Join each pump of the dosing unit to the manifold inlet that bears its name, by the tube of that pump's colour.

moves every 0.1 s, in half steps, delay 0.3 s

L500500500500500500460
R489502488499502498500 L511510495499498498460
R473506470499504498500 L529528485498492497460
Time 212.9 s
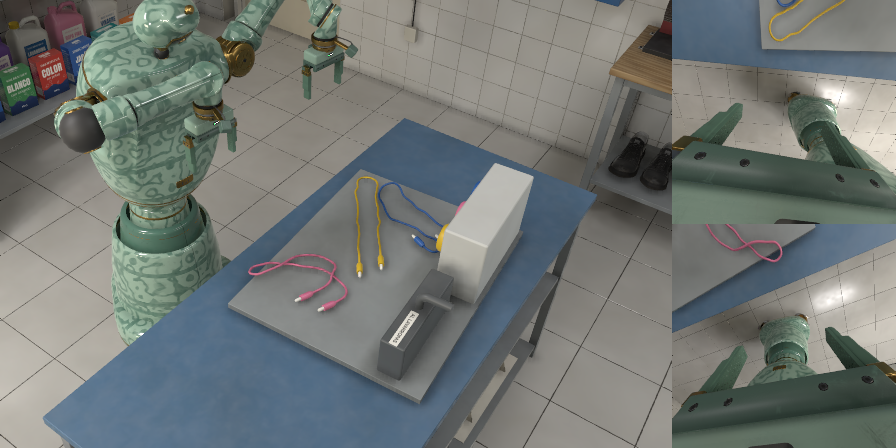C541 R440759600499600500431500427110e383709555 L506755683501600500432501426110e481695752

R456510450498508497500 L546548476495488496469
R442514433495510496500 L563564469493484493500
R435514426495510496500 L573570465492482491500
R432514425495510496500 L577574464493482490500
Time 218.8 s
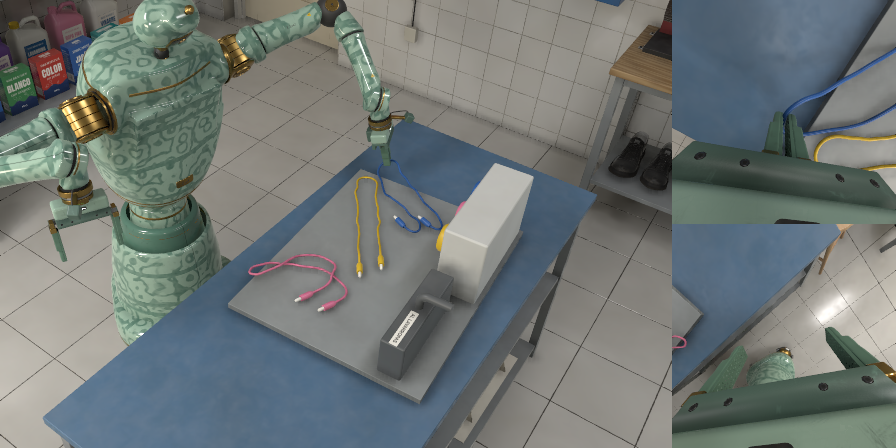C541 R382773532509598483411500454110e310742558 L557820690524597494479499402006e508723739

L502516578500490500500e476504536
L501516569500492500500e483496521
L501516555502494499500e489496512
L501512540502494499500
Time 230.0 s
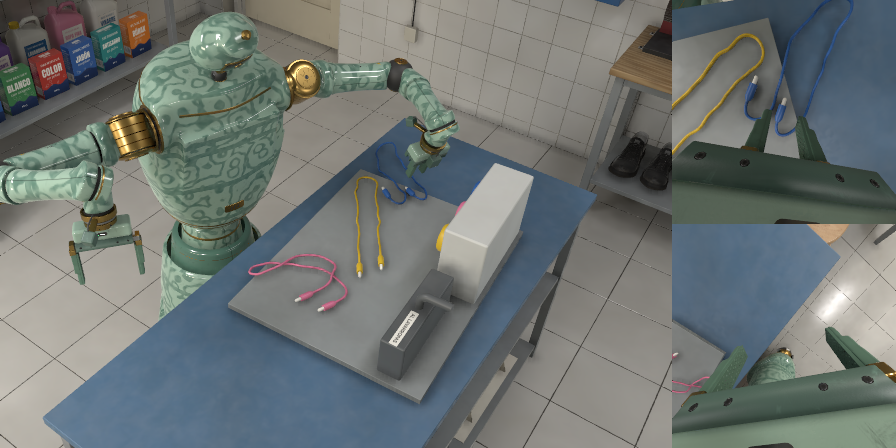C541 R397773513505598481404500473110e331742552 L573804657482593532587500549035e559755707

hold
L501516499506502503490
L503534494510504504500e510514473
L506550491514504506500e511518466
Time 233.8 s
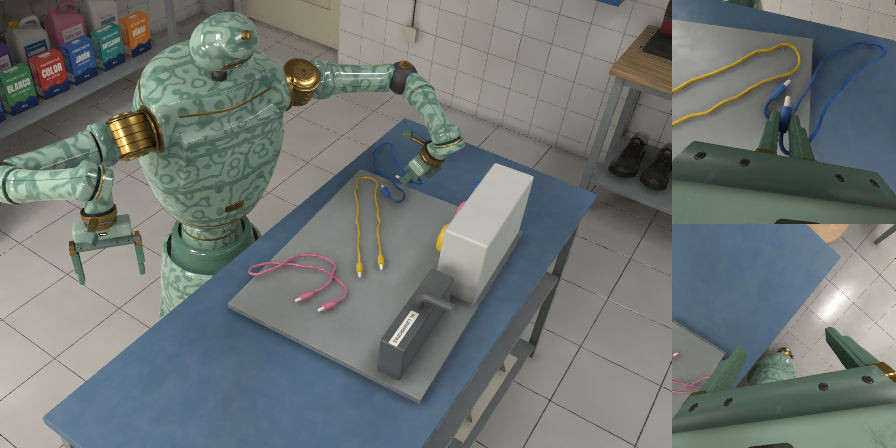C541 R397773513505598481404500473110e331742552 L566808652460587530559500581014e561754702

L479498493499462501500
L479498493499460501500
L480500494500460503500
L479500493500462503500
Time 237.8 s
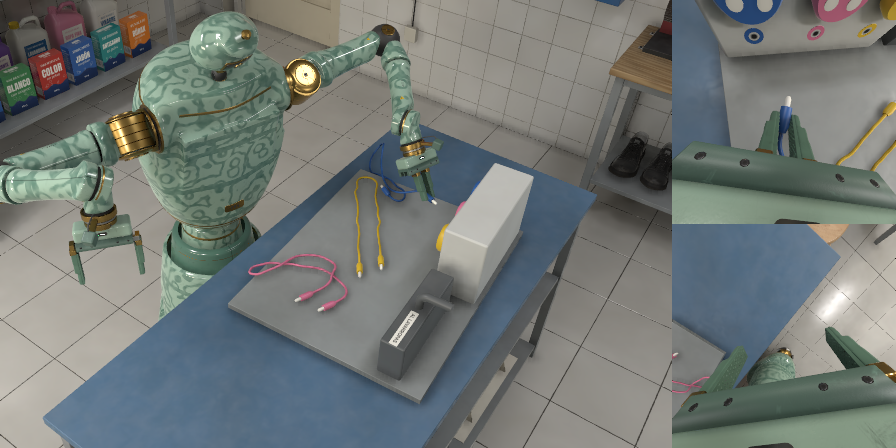C541 R397773513505598481404500473110e331742552 L583809634538582456424500435014e548738724

L552510479499474499500
L554514474499486499500
L544514476499498499500
L531512483499506496500
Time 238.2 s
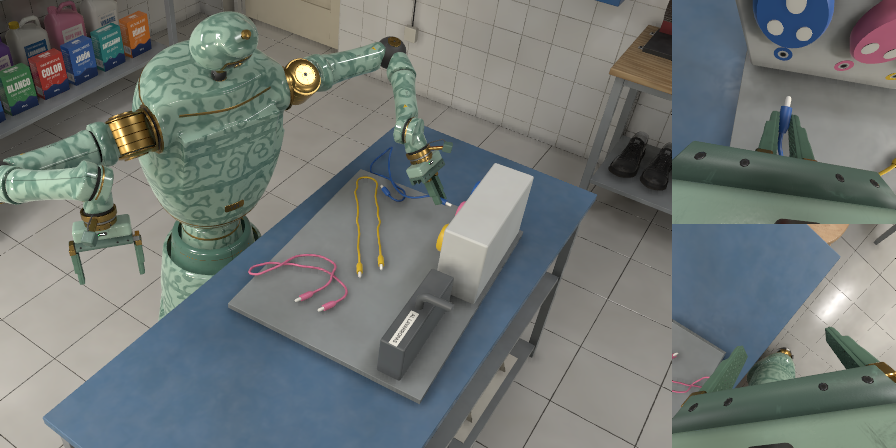C541 R397773513505598481404500473110e331742552 L593810631550581469447500415014e555747716

L516506490
hold
hold
hold
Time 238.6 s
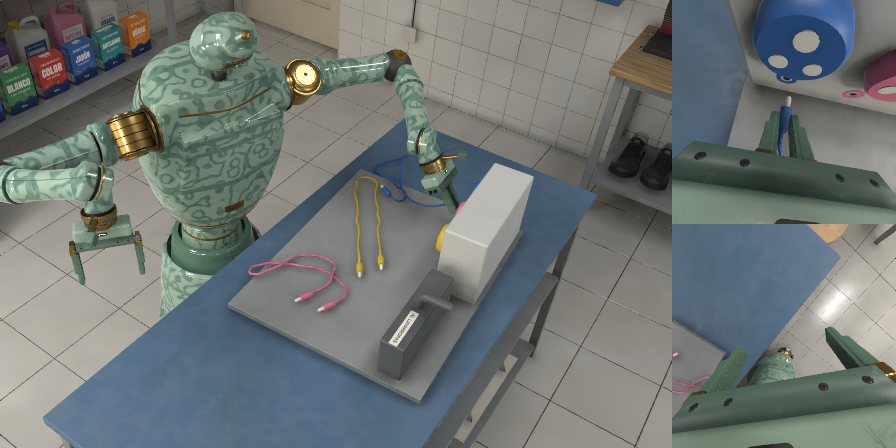C541 R397774513505598481404500473110e331742552 L602813627551580469448500414014e557751712

hold
L506498503500498500500
L514498503
L517496503499498499500
L516496501499496499500
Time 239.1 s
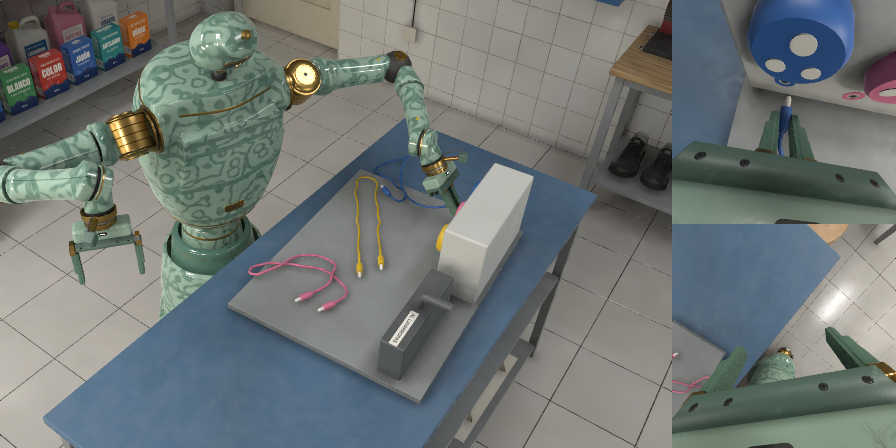C541 R397773513505598481404500473110e331742552 L602813626552580469448500415014e557751711

L518498496
L520498489
L521498487
L521498487
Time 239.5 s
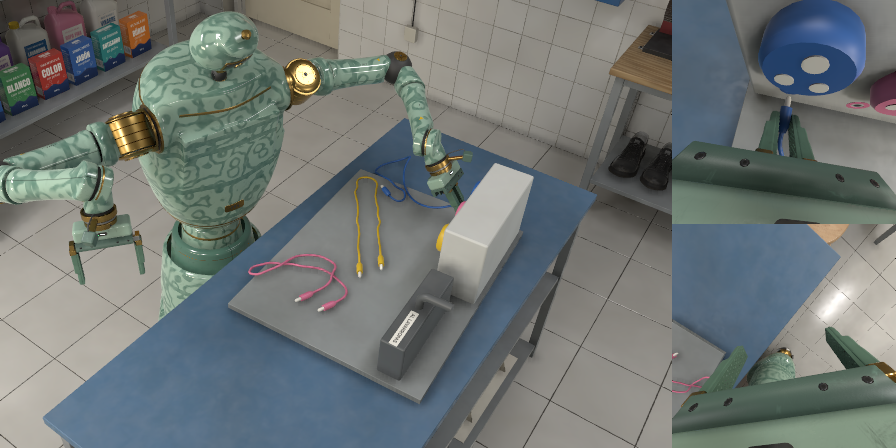C541 R397773513505598481404500473110e331742552 L606813627553579469450500414014e557751711

L524498487497500497500
L527498484496500493500
L527496484
L528496483496498493500
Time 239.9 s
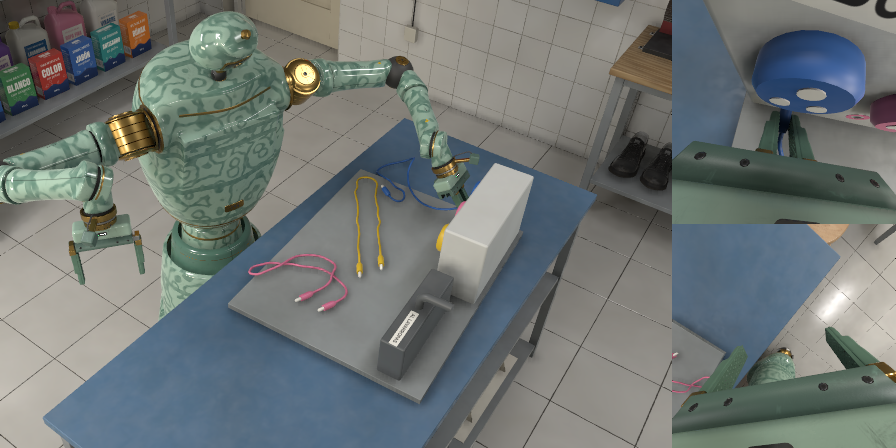C541 R397773514506598481404500473110e331742552 L610813624552580469450500414014e558754707

hold
L524496487
hold
hold
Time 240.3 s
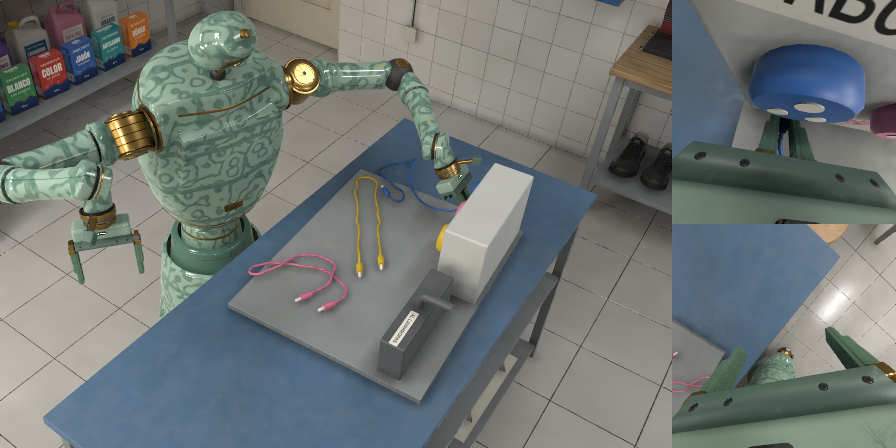C541 R397773514506598481404500473110e331742552 L611813624553579470450500413014e559755706

L513498493496500496500
L503498500499500499500
L499500501500500500500
L496500504
L494500503500500500500
hold
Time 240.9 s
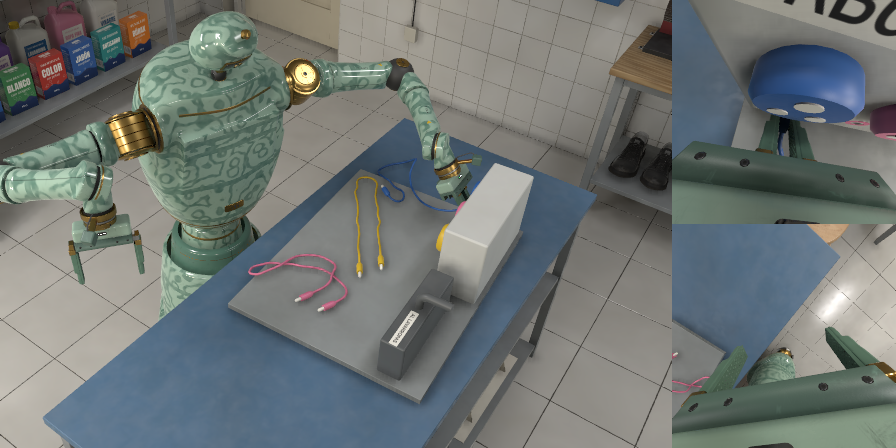C541 R397773513505598481404500473110e331742552 L611813624553579470450500413014e559754707

hold
L497500503500500503520
L494496503
L480482511
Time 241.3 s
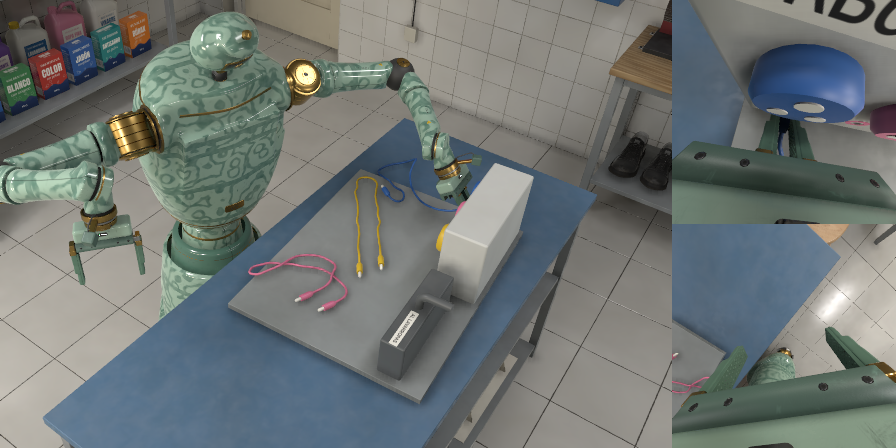C541 R397774513505598481404500473110e331742552 L611813623553579470450500413014e559754707

L462466519501502501500
L435456509503512503500
L415456492504524504500
L414470471504532507500
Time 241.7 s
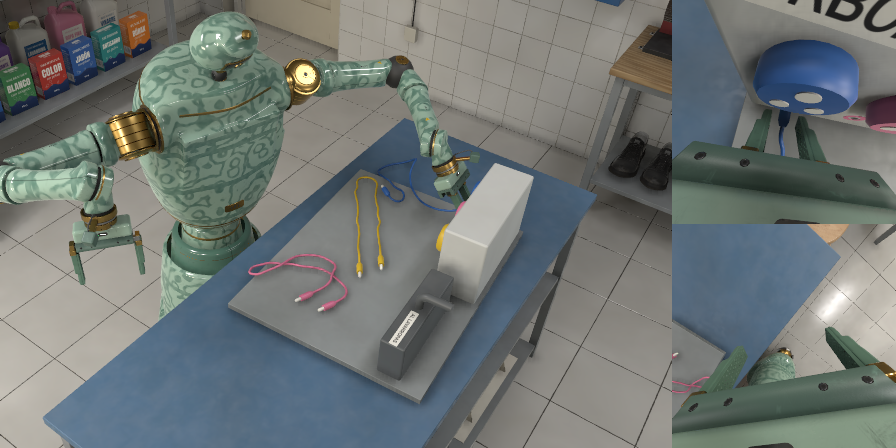C541 R397774513505598481404500473110e331742552 L607809626552580470450500414034e557751710

L418484455506536508500
L425494445507538507500
L430498442507538507500
L432498441507538507500
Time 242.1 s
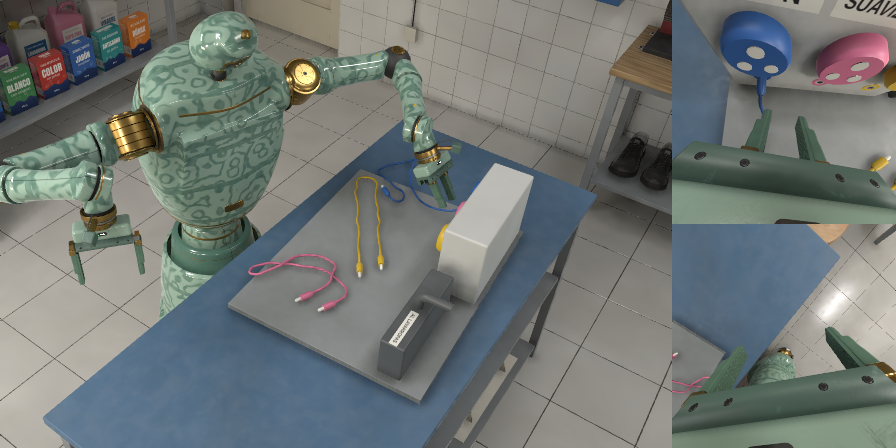C541 R397773513505598481404500473110e331742552 L591803622543583463435500424034e556748713

L433498442506538506500e518518453
L433500442507538504500e518518448
L433498442507538504500
L433500445510538504500
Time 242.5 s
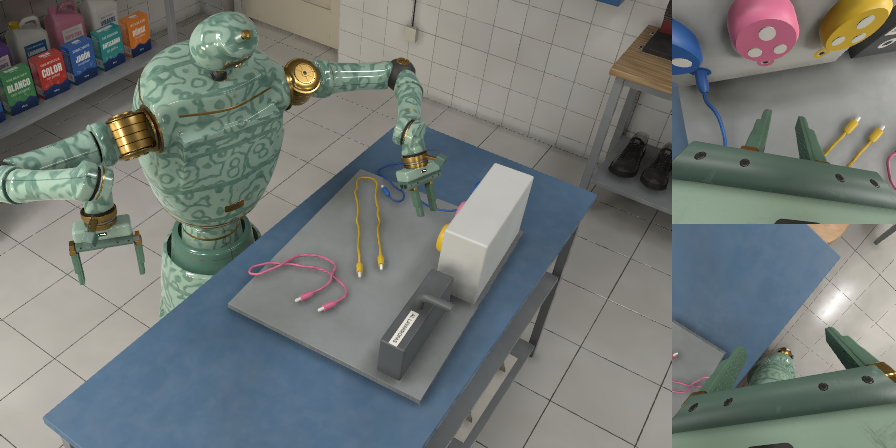C541 R397773513505598481404500473110e331742552 L576803609528587458417500445034e559754705

L436500445510538504500
L433500442508538503500
L436500445507536501500
L446500455507530501500
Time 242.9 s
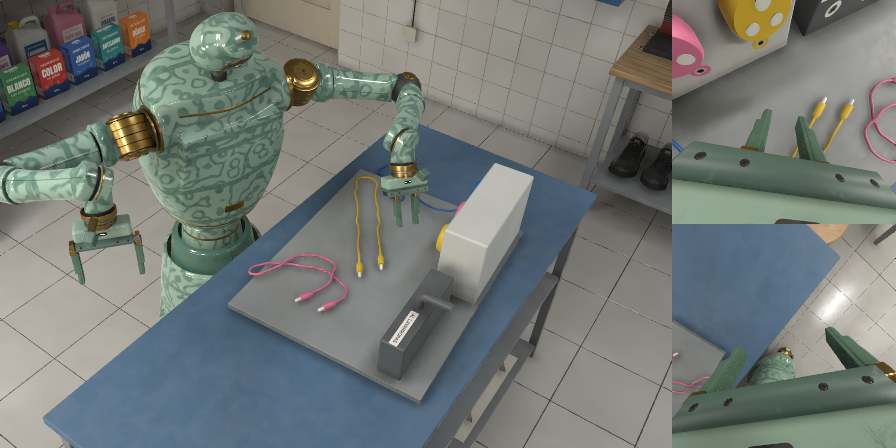C541 R397773513505598481404500473110e331742552 L562803596513590458405500470034e563758693

L460498466506522500500
L477498480503512500500
hold
hold
